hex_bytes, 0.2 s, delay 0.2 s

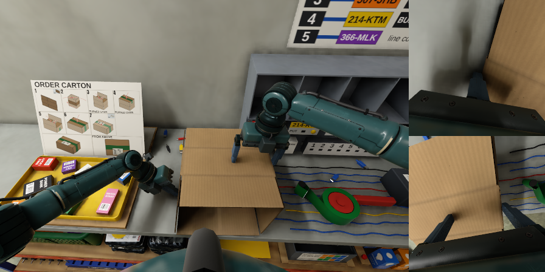R 146 457 376, -9 100 0, 100 9 0, 110. L -103 640 376, 58 81 -1, 81 -58 -1, 0. Base. Head 0 44. Camera 655, 0 70 72, 100 0 0

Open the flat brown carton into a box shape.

8007DB80A7E4804801000800800800800800800FF4800800800800800
